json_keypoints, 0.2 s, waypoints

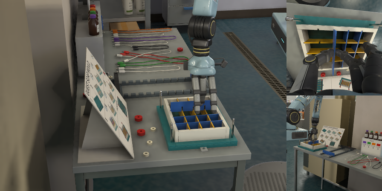R 502 340 983, 0 13 -99, -20 97 13, 0, tips 0 -11 175, 30 95 176, 0 9 178, -30 95 176. Base. Camera 571 1829 1736, 9 -89 -44, -100 -9 -2
{"arm": {"points": [501.8, 324.1, 1102.4, 503.6, 330.0, 982.2, 499.5, 349.5, 984.8], "thumb": [0.0, -11.1, 175.3], "index": [30.3, 95.0, 176.0], "middle": [0.0, 9.3, 177.8], "ring": [-30.3, 95.0, 176.3]}, "base": [0.0, 0.0, 0.000]}

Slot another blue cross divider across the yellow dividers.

{"arm": {"points": [503.2, 323.8, 1100.3, 504.1, 329.3, 980.0, 500.1, 348.8, 982.5], "thumb": [0.0, 11.4, 163.6], "index": [30.3, 94.8, 176.0], "middle": [0.0, -25.5, 157.0], "ring": [-30.3, 95.8, 175.8]}, "base": [-0.1, 0.0, 0.000]}
